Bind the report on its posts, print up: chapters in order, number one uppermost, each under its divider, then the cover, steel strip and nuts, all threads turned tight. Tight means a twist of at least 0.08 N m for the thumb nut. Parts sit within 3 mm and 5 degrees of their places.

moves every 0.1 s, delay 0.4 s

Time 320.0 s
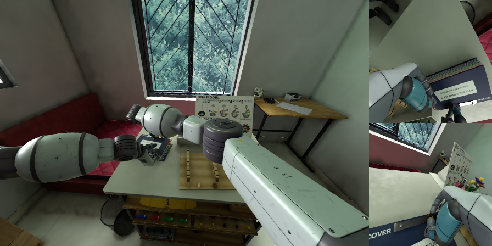C532 R460629409499600501582500557003t525542633i527576635m509556579e530563325 L459623380526525593482406530000t522457653i524427655m509446593e352556282 E500532

R502502501500478500500
R502502503500464500500t500499500i500501500e549495507
R501502504499452501500t500499500i500501500
R501502503499448501500t500498500i500502500e561493504 Li499486501
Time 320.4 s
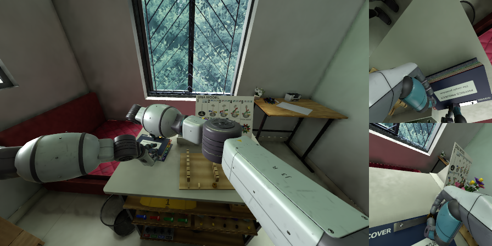C532 R460629409500600500581500559004t525542633i527576635m509556579e530563325 L460623380526525593481406530000t522457653i524427656m509446593e352556282 E500532

R502502503499448501500t499498500
R501501503499450501500i500501500
R500502503499453501500m500500501e536499497
R500502503499458502500m500499507 Li498483503
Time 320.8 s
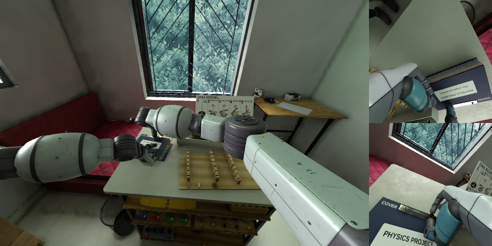C532 R460629410501600500535500594007t526540633i527578635m509556579e548561328 L459623380526525593481406530000t522457653i524427656m509446593e352556282 E500532

R500500503499463502500t499501500i499499500m500499514e519498497
R500501503500470502500t499504500i499496500e510497499 Li498483503
R499500503500479502500t500504499i500496499m500500505
R500502502499494501500t500499500i500499500m500500502
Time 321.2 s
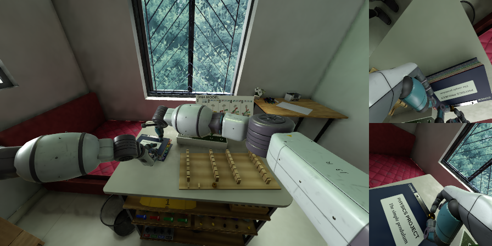C532 R460629410502600500464501593009t525538633i527579635m509555580e566560327 L459623380526525593482406530000t522457653i524428654m509446593e352556282 E500532

R500502501500510500500t500502499i500497499m499500500
R500502500500524500500t501511495i502489495m500500497e497506500
R500502500500534500500t502519491i503482490m500499496
R500502500500540500500m500500496 Li498484503
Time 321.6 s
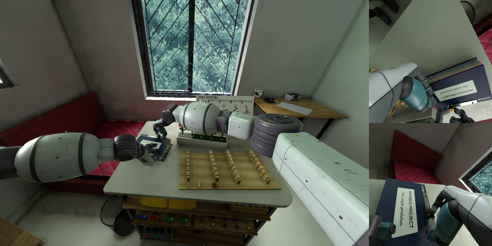C532 R460629411500600500432500574005t524540633i526576635m509554592e571559327 L459623380526525593482406530000t522457653i524427655m509446593e352556282 E500532

R500502500500544500500t502516493i503483492m500500496
R500501500500547499500t502515493i503484492m500500496e461502503
R500502499500550499500t502514494i503485493m500500496
R499502499501552499500t502512495i503488494m500500496e444503499
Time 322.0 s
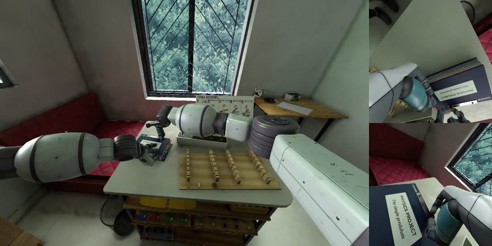C532 R460629410500600500466500594002t524542632i527575634m509554589e569561327 L459623380526525593482406530000t522457653i524427655m509446593e352556282 E500532

R499502499500551498500t501509496i502491495
R499502499500542498500t500503499i500496499m500500501 Li499486502
R499502500500530498500t500499500i499500500m500500503
R500502500499508499500i499501500e487499498
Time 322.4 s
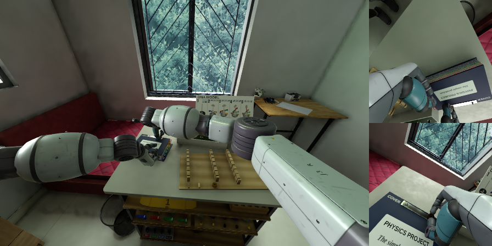C532 R460629410498600500537501593002t524542632i527575635m509554584e555563328 L460623380526525594481406530001t522457653i524426656m509446593e352556282 E500532

R501502501499485499500t500499500m500500501
R502502503500466499500t500499500i500501500e545494506
R501502503500453500500t500497500i500502500 Li499486502
R501501503499448500500e561494503
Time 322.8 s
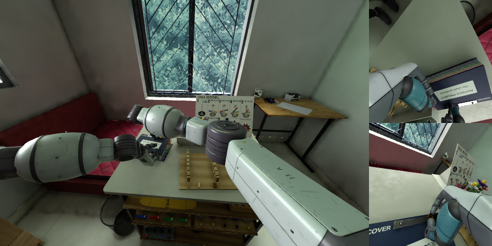C532 R460629409499600500579500561004t524541633i527576636m509554585e533565325 L460623380526525593481406530000t522457653i524427655m509446593e352556282 E500532

R501502503499448501500
R500501503499450501500e548497498 Li498486502
R500502502499453502500m500500503
R499500502499457502500i500501500m500500505e528500497
